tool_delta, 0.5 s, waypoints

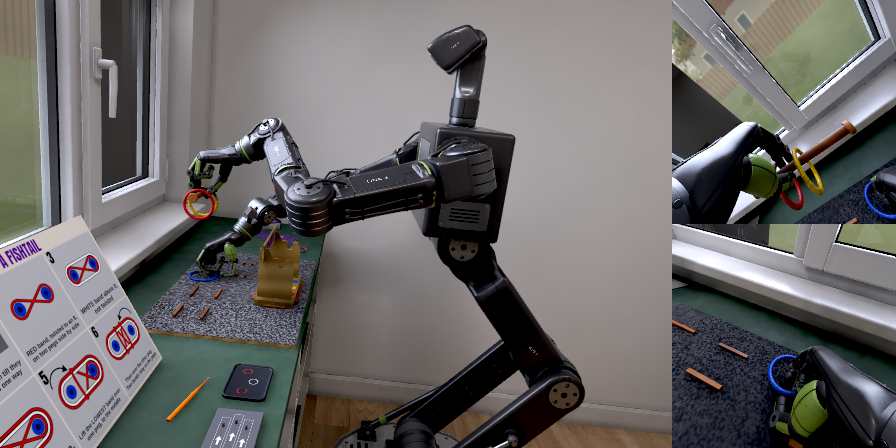R -272 506 1307, 3 90 -42, -100 1 -5, 11, tips 18 28 107, 18 66 108, 6 43 74, -10 40 66, -21 39 59. L -294 253 1222, -35 94 0, 93 35 -9, 9, tips 15 -34 125, 23 -58 125, 6 -58 125, -10 -43 56, -22 -42 51. Base. Camera 515, 2 24 97, 99 -10 0

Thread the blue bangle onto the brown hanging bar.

R497500506500500500493t500505500i500495500m500500500r500500500l500500500 L500500500500500500491t500488496i499505498m500506497r500500500l501501501 B500500500
